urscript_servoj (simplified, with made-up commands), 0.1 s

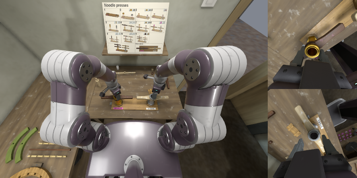R joints -7 4 21 120 0 35 116, 352 -151 183, 0 0 -100, -95 32 0, 66. L joints -11 2 35 113 1 30 -42, 349 134 145, 0 -1 -100, -79 -62 1, 51. Torso joints 656. Base. Head 0 57. Camera 12 0 759, 54 0 -84, 0 -100 0
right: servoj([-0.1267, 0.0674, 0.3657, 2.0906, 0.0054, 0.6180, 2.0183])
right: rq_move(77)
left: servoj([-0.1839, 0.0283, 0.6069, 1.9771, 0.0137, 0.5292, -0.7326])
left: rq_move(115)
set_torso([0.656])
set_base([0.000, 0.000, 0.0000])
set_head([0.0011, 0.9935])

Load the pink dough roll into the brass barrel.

right: servoj([-0.0102, 0.0820, 0.3176, 2.0226, 0.0683, 0.7136, 1.8552])
right: rq_move(153)
left: servoj([-0.1840, 0.0315, 0.6052, 1.9732, 0.0111, 0.5333, -1.2169])
left: rq_move(142)
set_head([-0.0009, 0.9933])
